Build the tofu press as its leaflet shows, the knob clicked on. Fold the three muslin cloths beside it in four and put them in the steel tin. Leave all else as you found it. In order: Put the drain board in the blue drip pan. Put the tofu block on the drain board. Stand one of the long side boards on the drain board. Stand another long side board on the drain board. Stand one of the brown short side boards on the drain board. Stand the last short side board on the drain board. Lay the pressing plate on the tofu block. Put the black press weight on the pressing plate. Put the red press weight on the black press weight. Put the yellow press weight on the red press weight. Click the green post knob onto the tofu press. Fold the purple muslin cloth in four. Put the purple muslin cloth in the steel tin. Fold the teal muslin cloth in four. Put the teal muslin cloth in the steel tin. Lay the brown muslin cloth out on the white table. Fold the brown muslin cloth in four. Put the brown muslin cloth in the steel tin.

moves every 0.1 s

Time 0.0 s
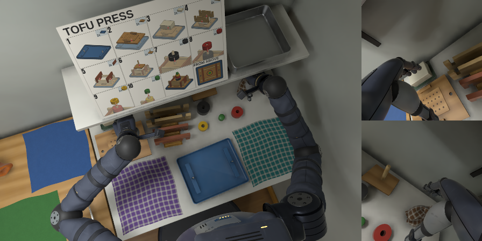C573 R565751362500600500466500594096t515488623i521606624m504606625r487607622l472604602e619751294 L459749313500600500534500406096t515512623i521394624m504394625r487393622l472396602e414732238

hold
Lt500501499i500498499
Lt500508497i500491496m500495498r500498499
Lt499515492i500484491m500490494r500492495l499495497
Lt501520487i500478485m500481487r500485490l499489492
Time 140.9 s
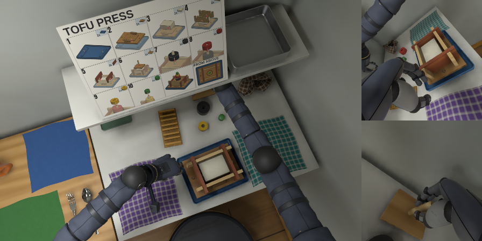C573 R527779376500600500466500594006t515537625i524557625m507559626r490540564l479539558e574725283 L494754274500600500411500455026t515473624i524433626m507433625r490460566l478461559e418702208

Rr500500497l501500497
Rm499494497r500500497l501500497
hold
Rr500500497l500500498
hold
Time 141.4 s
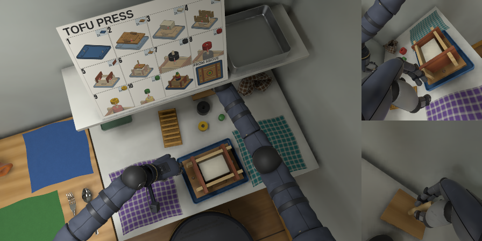C573 R527779376500600500466500594006t515537625i524557625m506558626r490540560l479539554e574725283 L494754274500600500411500455026t515473624i524433626m507433625r490460566l478461559e418702208

hold
R502497500r500501498l500501498
R503494500501500500500
R504491500502500501500
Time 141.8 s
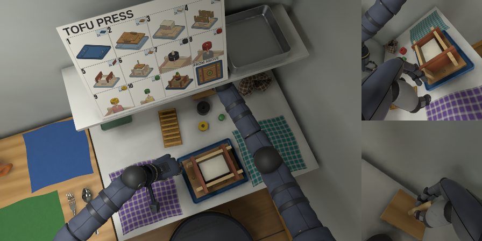C573 R527778376500600500466500594006t515537625i524557625m506558626r491540558l479540552e575726283 L494754275500600500411500455026t515473624i524433626m507433625r490460566l478461559e418702208

R505489501502500501500t500509497i499496498r499501499l500501499
R505489500
R504488500502500501500t500510497i499495499l500501499
R505489500t500512497i499495499m500494498r500501499
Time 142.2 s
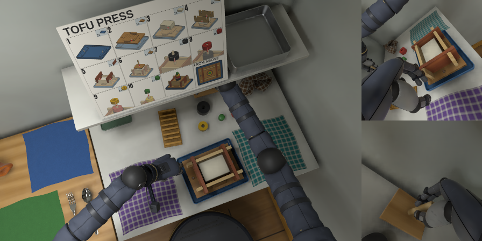C573 R529773376499600504466496594005t515537625i523557625m506558626r490541557l478541551e579729283 L494754274500600500411500455026t515473624i524433626m507433625r490460566l478461559e418702208

R506490500502500500500t501513496i499494498m500493497
R505491498r500501499l500501500
R505494495r500501499
R506495492500500501500
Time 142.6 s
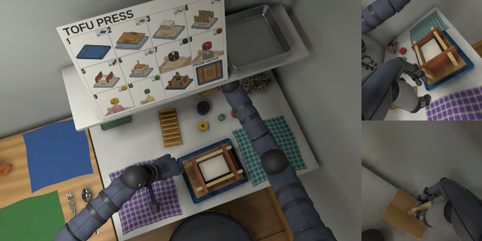C573 R531770375499600505466495594005t515538625i524556625m506559626r490542556l478542551e582732282 L494754274500600500411500455026t515473624i524433626m507433625r490460566l478461559e418702208

R507497487
R509498484
R510499481
R511499479
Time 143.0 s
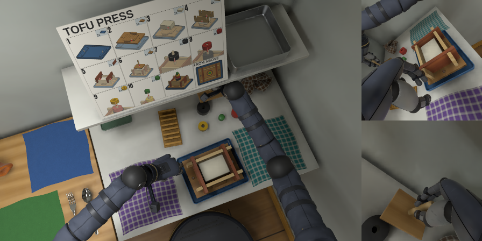C573 R536769368498600505466494594005t515538625i524556625m506559626r490543556l478542551e589740279 L494754274500600500411500455026t515473624i524433626m507433625r490460566l478461559e418702208

R510498478
R509497478e519513492
R508495478499499499500
R506493477
